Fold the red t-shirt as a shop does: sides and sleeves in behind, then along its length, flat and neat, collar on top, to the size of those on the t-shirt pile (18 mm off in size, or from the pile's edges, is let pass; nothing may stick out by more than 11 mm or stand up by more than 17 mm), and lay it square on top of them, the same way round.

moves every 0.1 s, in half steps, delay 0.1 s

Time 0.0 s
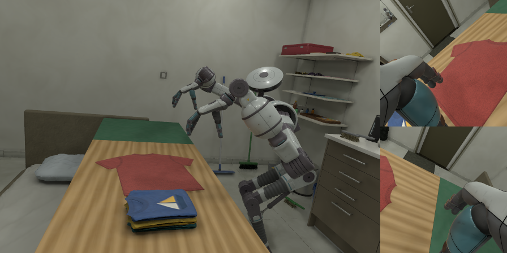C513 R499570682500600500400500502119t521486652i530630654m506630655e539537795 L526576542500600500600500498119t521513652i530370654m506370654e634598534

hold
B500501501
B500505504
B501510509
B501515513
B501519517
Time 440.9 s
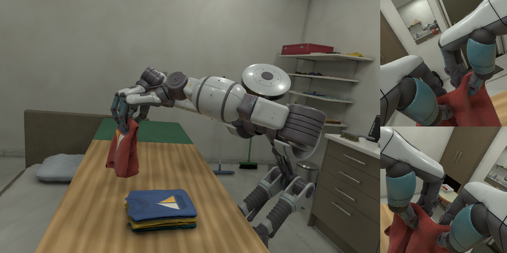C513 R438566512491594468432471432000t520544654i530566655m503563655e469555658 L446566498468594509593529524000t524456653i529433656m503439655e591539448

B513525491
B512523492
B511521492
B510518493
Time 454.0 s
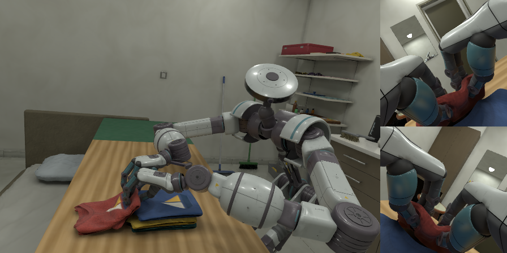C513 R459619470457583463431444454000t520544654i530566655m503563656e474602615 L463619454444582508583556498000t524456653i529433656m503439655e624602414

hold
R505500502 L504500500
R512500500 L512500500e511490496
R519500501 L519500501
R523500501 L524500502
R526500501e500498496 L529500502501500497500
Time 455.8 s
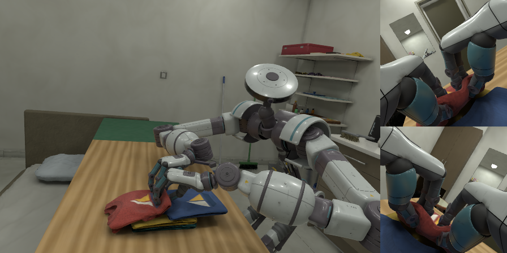C513 R484619476461585464429447453000t520544654i530566655m503563656e475605612 L489619460448585509585552499000t524456654i529433656m503439655e646597412

R536500512e501504490 L536500512502502495500
R533500509502500496500e501504490 L533500509
R530500508502500496500e501502490 L530500508502500495500
R525500507502500495500 L526502509
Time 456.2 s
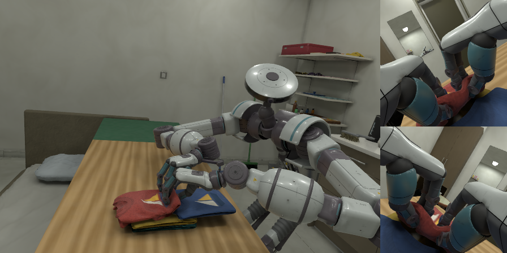C513 R492619478463586465428450453000t520544654i530566655m503563656e475605610 L497619462450586510586550499000t524456654i529433656m503439655e652594412

R522500506 L521500509501500497500
R516502505501500497500 L516502505501500497500
R514500504 L514500504
L508500502501502497500
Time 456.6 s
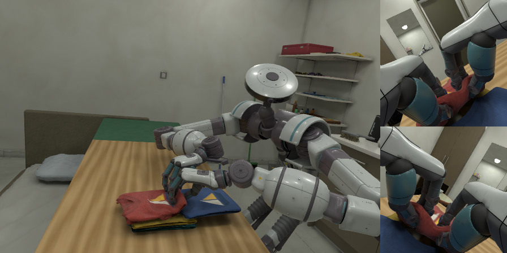C513 R497619479465587465426452452000t520544654i530566655m503563656e476606609 L501619464452587510587549499000t524456654i529433656m503439655e656593412

R503500501 L503500501
hold
hold
hold
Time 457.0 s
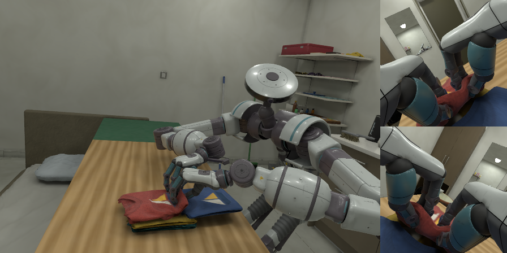C513 R498619480465587466426452452000t520544654i530566655m503563656e476607608 L502619464453588511588548499000t524456654i529433656m503439655e656592412

hold
R499500498
L497500499 B499500500
R495500496 L494500497 B497500500
R493500495 L491500496 B495500500
R490498494 L491500496 B494500500
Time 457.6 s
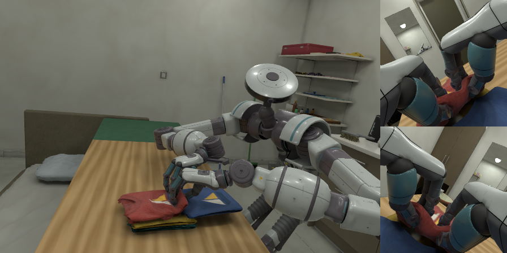C513 R497619479465587466426452452000t520544654i530566655m503563656e476607608 L502619464453588511588547499000t524456654i529433656m503439655e656592412

R488498495 L490500494 B493500500
R484500493e497492502 L486500492 B492500500
R483502491 L482500489e486500499 B490500500
R481500490 L481500490e483500498 B489500500
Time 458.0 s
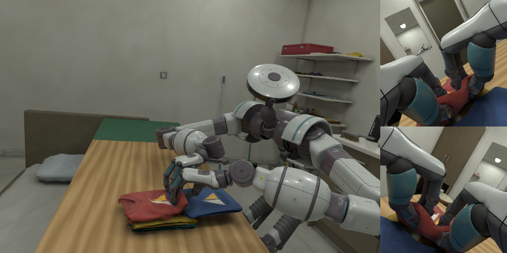C513 R497619479465587466426452452000t520544654i530566655m503563656e478606610 L502619464453588511588547499000t524456654i529433656m503439655e657593413

R480500489 L480500489e483500498 B487500500
R477500488 L477502488e481504499 B486500500
R474498487 L474500487e481506499 B486500500
R474498487 L474500487e477502499 B485500500
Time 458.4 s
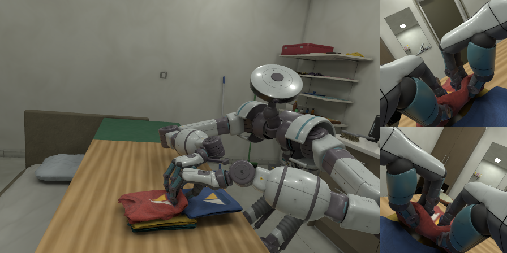C513 R497619480465587466426452452000t520544654i530566655m503563656e482605612 L502619464453588511588547499000t524456654i529433656m503439655e657593415

R471502485 L472500484 B484500500
R471500485 L471498485 B483500500
R472500484 L471500485 B483500500
R471500485 L470502483 B483500500
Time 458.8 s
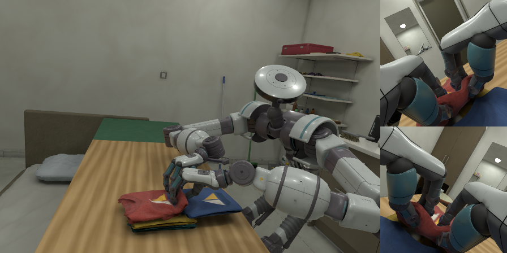C513 R497619480465587466426452452000t520544654i530566655m503563656e488604615 L502619464453588511588547499000t524456654i529433656m503439655e658594418

R470500483 L470502483 B483500500
R468500484e498492497 L470500483 B482500500
R470500483e498490497 L470498483 B482500500
R471500485e498492497 L471498485 B482500500
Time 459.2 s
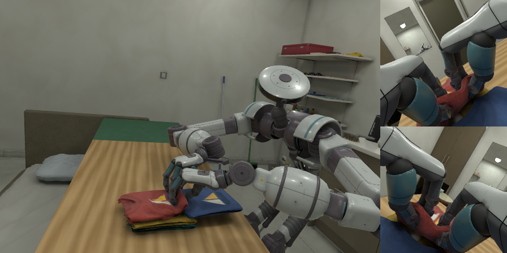C513 R497619479465587466426452452000t520544654i530566655m503563656e494604618 L502619464453588511588547499000t524456654i529433656m503439655e659595422

R471498485 L471500485 B483500500
R469502486 L471502485 B483500500
R471500485 L471500485 B484500500
R473500485 L472500486 B484500500
